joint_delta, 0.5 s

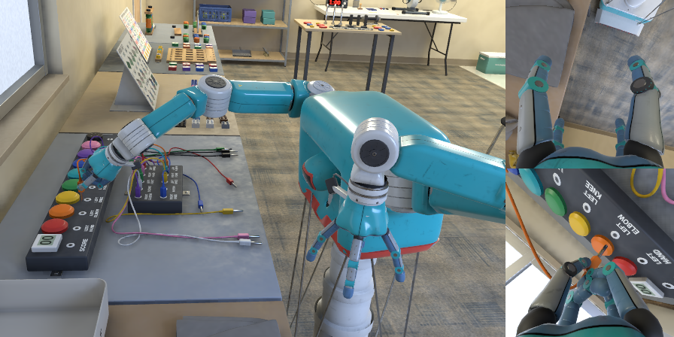R joints 99 21 -90 52 58 -74 -13, 713 -128 909, 64 -34 -70, 34 93 -14, 8, tips 0 -7 126, -12 0 96, 0 15 124, 18 0 75. L joints 94 129 -68 131 -59 100 -94, 234 458 1025, 0 0 -100, -50 -87 0, 126, tips 0 73 123, 73 0 123, 0 -73 123, -73 0 123. Torso joints 341. Base. Camera 577 1105 1506, -22 -89 -41, -98 21 6

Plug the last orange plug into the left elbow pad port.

R483510493540481500535492t500519488i494500488m500475485r500500504 B500500500
